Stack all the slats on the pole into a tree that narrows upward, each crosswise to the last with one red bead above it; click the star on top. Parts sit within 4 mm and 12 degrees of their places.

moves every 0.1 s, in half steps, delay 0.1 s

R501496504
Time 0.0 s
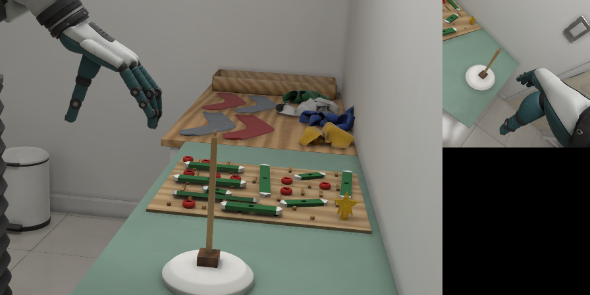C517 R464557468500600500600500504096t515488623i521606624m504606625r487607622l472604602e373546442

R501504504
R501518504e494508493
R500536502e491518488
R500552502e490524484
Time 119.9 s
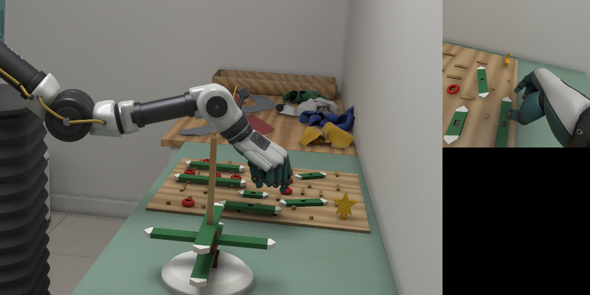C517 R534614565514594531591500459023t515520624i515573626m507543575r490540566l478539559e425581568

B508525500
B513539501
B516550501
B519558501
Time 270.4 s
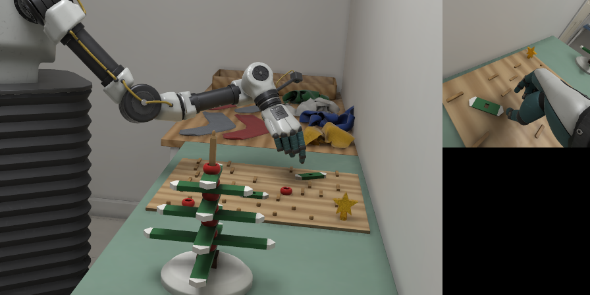C517 R557615631531594511535499406023t515520624i515573625m506543574r490540566l478539560e453586632

B509504513
hold
hold
hold
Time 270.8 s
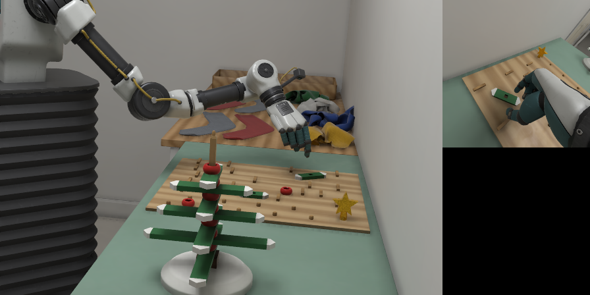C517 R560614640531594512538499407023t515520624i515573625m506543574r490540566l478539560e458587640

hold
hold
hold
hold
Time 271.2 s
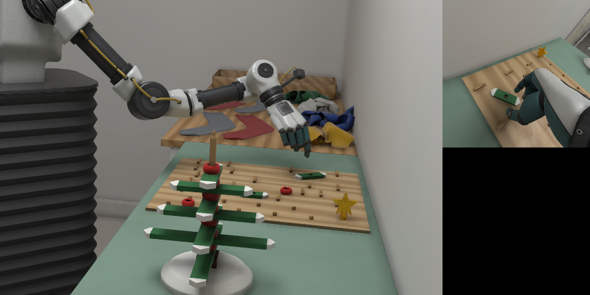C517 R560614641531594512538499407023t515520624i515573625m506543574r490540566l478539560e458586641

hold
hold
hold
R509502496t500501500i500498500
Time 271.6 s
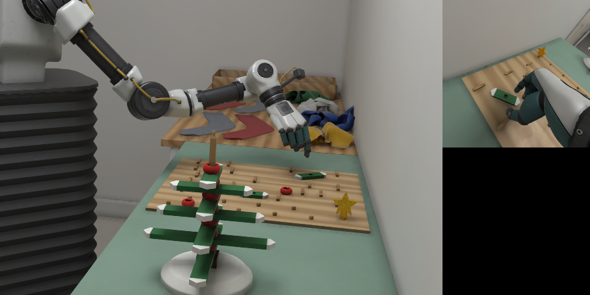C517 R560614640531594512538499407023t515520624i515573625m506543574r490540566l478539560e458586640

R522508489t501507499i501493499m500500499r500501499l501500499
R533518482t500503500i500497500m500501500l501500500
R533528482t501509499i501492499m500500498r500500498l500500498
R522540487t499498501i499503501m500500501r500500501l500500501
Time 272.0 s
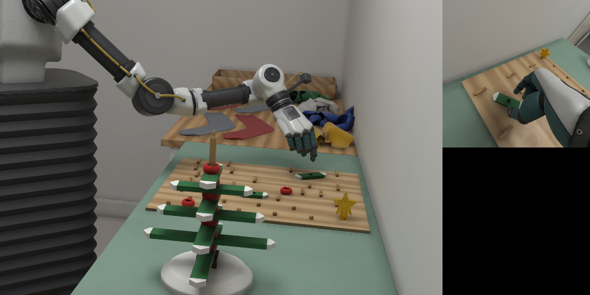C517 R565618638531594512538499407017t515524624i516569625m506543573r490541565l479539559e460584641

R507542494r500500501l500500501
R498534500501500498500
R497522503t500498500i500501500
R496510501
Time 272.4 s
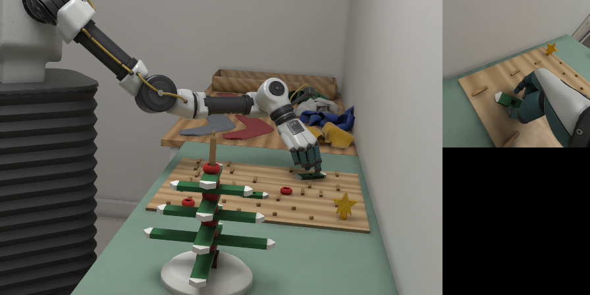C517 R567626637531594512538500407019t515523625i515571626m507543574r490540566l479539560e462582642

hold
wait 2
Rt500506500i500494500
hold
Ri500493500
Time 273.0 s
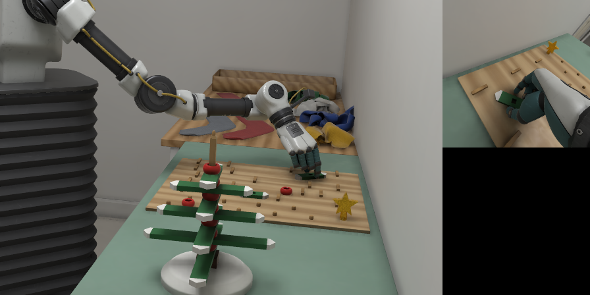C517 R567627637531594513538500407018t515523624i515570626m507543574r490540566l479539560e462582642

Rt500505500i500493500
Rt500504500i500493500
Rt500502500i500498499
Rt500504499i501493498m500500499r500500499l500500499
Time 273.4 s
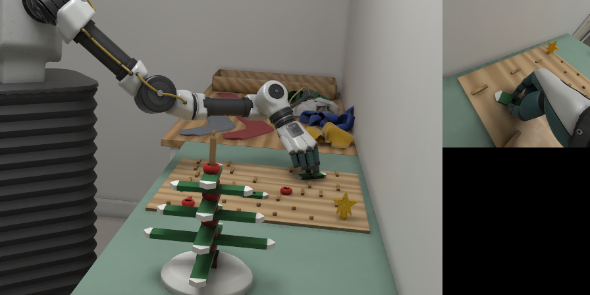C517 R567627637531594513538500407008t515529625i515562626m507543574r490540566l479539560e462582642

Rt501509498i502489497m500500497r500500497l500500497
Rt501510497i502489497
Ri501491497m500500497r500500497l501500497
Rt500509497i501490496m500500497r500500497l501501498
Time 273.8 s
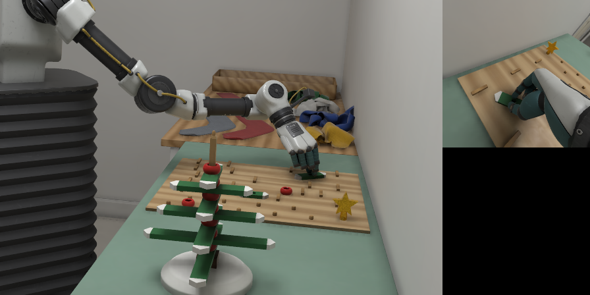C517 R567627636531594513538500407002t516533624i516557625m507543572r490540564l478539558e462582642

Rt501511497i502489496m500500497l501501498
Rt501512497i502488496m500500497r500500497l500500498
Rt501513496i502487495m500500497l500500498
R496492501t501514495i502486494m500500497r500501498l500500498
R496482501t501515495i503485494m500500497r500501498l500501498
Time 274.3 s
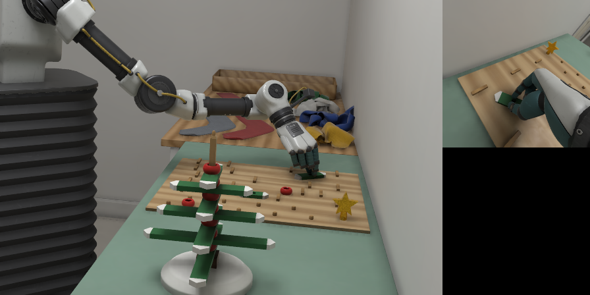C517 R567627637531594513538500407002t516533624i516557625m507544567r490540560l479540554e462582642

R498460500t501513496i502487495r500501498l500501498
R499436496t500508498i501492498m500501498r500501498
R501418485t500506498i500494498l500501499
R501408467i501494498r499501499
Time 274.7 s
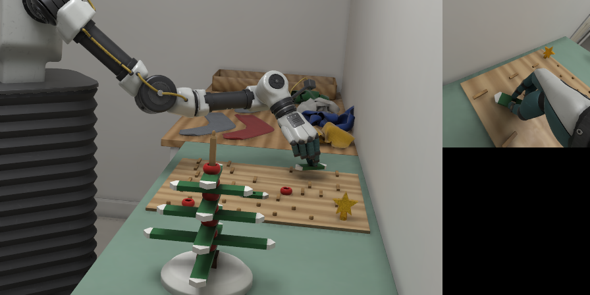C517 R567619636531594513538500407002t515533624i516556625m507544564r490542557l478541552e462582641

R503406452500498500500t501506498
R503406442
R504408437
R504410436
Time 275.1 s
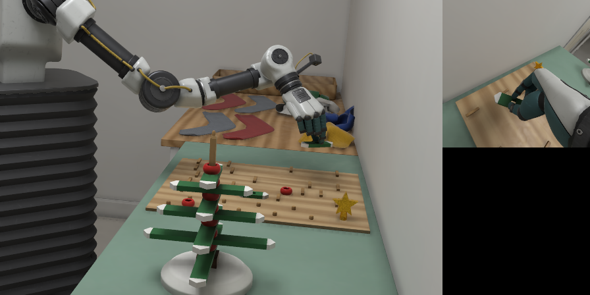C517 R568600626531594513539500408003t515532624i516556625m507545564r490542557l478542551e465578634

R504410436
R504408437500498500500
R504408436
R504410436
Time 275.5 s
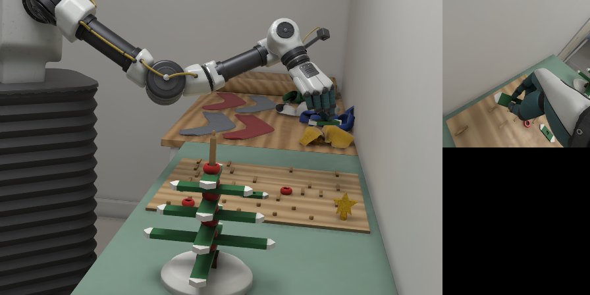C517 R570583613531594513539500408003t515532624i516556625m507545564r490542557l478542551e470571625

R504408436
R504408436
R502410438
R501418442
